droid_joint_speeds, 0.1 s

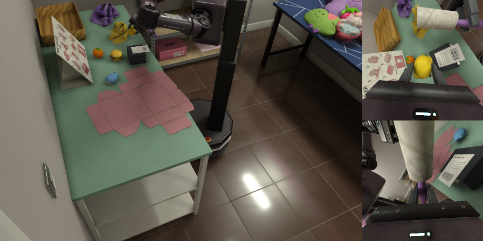R joints 57 54 -76 88 -58 58 -112, 417 -93 937, -34 92 -22, 65 6 -76, 20. L joints 119 39 -116 125 -48 -18 -102, 500 44 1027, 55 -32 -77, -82 -3 -58, 48. Torso joints 722. Base. Camera -76 1582 2015, 10 -66 -75, -98 -20 4

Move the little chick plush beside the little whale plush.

[-0.01, 0.01, 0.01, 0.02, 0.01, -0.01, 0.01, 1.00, 0.01, 0.01, 0.00, 0.02, 0.00, 0.00, 0.00, 0.57, 0.000, 0.000, 0.000, 0.00]
